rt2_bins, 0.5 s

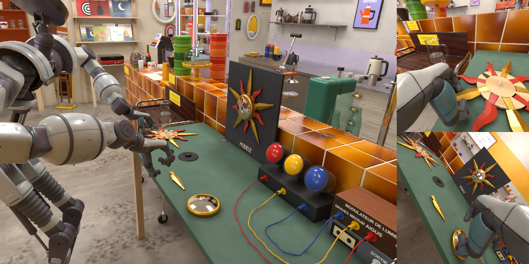R 580 -313 147, 37 -7 -93, 68 70 22, 21, tips 24 29 133, 25 87 136, 9 54 93. L 501 443 1, 40 -24 -88, -56 -83 -3, 11, tips 25 -35 133, 26 -78 136, 9 -55 81. Base. Camera 572 -1304 707, 12 92 -38, 99 -12 2

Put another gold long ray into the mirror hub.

0 128 128 128 128 128 128 209 128 128 128 128 128 128 128 128 128 128 128 128 128 128 128 208 128 136 129 127 118 129 128 128 133 128 128 128
